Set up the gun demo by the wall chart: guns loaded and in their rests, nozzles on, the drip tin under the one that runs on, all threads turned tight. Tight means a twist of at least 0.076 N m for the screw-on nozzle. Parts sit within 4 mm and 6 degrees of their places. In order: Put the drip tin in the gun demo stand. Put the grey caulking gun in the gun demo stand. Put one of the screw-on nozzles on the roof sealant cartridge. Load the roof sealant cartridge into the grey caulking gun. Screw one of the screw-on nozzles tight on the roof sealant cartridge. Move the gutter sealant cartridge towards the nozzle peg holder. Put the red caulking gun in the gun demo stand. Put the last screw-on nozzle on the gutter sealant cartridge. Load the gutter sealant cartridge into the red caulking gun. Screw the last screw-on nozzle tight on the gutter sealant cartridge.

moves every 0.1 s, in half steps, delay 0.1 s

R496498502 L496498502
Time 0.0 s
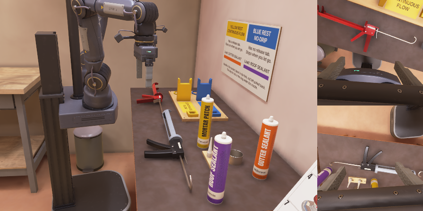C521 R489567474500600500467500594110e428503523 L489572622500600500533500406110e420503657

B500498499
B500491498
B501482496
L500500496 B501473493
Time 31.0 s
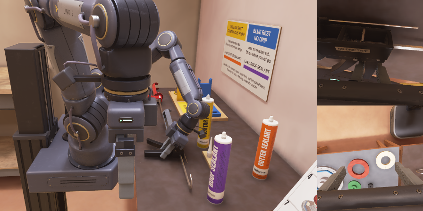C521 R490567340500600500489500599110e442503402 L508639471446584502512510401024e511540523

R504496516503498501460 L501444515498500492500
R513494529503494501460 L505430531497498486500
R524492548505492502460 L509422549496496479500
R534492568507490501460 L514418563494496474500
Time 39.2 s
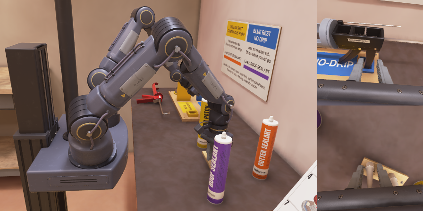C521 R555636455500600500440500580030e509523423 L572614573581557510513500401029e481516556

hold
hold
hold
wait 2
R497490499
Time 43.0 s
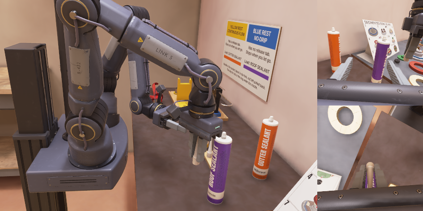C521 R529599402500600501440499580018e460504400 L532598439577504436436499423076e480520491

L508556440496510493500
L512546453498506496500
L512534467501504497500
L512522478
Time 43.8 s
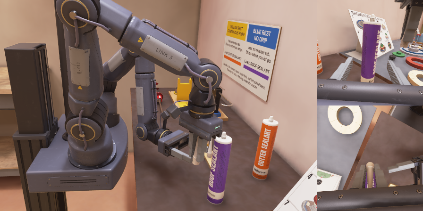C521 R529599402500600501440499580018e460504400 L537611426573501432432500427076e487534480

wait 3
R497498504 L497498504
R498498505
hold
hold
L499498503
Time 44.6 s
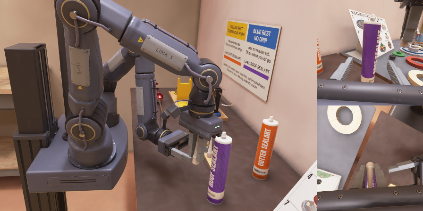C521 R530599403500600501440499580018e460504400 L537611427573501432432500427076e487534480

hold
L504498498
L512496489
L524498477
L535498467
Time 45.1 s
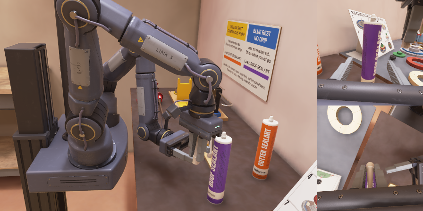C521 R530599403500600501440499580018e460504400 L539610425573501432432500427076e487534480

L539498462
L535498467
L529498472
L521498480
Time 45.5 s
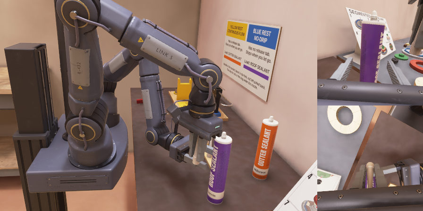C521 R530599403500600501440499580018e460504400 L548610417573500432432500427076e489537479

L513498487
L508498494
L503498496
L500498500
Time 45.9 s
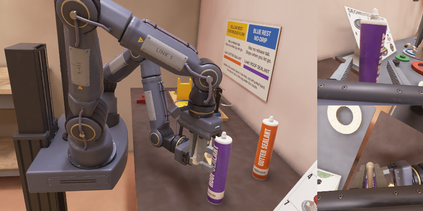C521 R530599403500600501440499580018e460504400 L550610414573501432432500427076e490538479

hold
L498498501499500498466
hold
hold
hold
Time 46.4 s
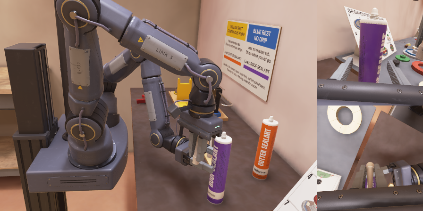C521 R530599403500600501440499580018e460504400 L550610414573500432432501427072e490538478

hold
hold
hold
L499498503500500500492
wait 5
R503484505 L496498502
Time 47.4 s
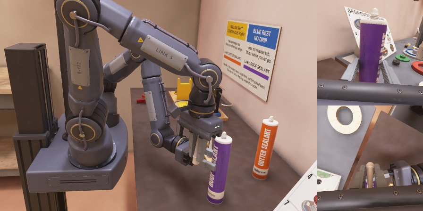C521 R530599403500600501440499580018e460504400 L550610414573500432432501427049e490538478

R509470509
R516450514498500501500
R521438519499502503500
R531426527499504503500
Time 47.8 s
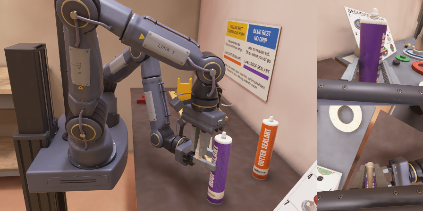C521 R532593404499600500440499580018e460504400 L550610414573500432432501427049e490538478

R539424532497506504500
R547438535498508501500
R550460533499510498500
R548480528501510497500
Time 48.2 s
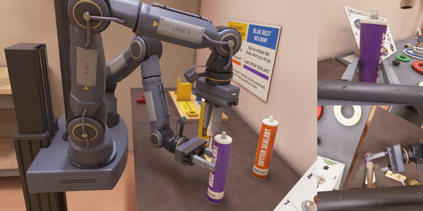C521 R540579410498600499443499582018e465504401 L550610414573500432432501427049e490538478

R539492523501508497500
R526500516501506497500
R513506509501504497500
hold
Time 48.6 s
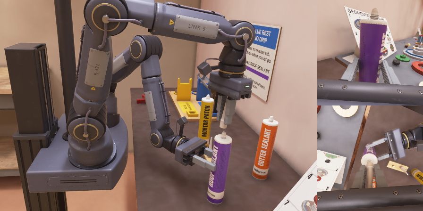C521 R549576415499600500448500586018e472506403 L550610414573500432432501427049e490538478

R499502503499502498500
hold
hold
hold
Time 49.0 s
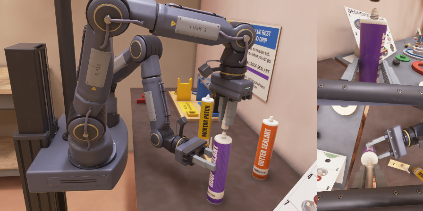C521 R550577415500600500450500586018e473506403 L550610414573500432432501427049e490538478

R497502499
R497506499
R497508499
R496508502
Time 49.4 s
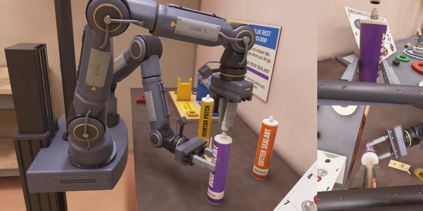C521 R550578415500600500450500586018e473506403 L550610414573500432432501427049e490538478

R496508502
R496508502
R498508501
R498508501
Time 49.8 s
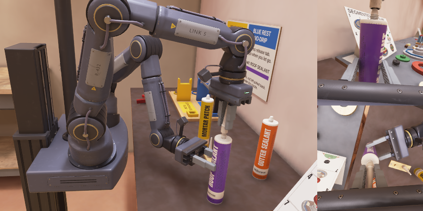C521 R549581414500600500450500586018e473506403 L550610414573500432432501427049e490538478

R498508501
R497508504
R497508504
R496506502
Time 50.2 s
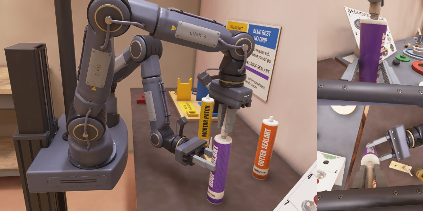C521 R549583414500600500450500586018e474506403 L550610414573500432432501427049e490538478

R498504501
R498498501
hold
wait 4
R497498504500518500500
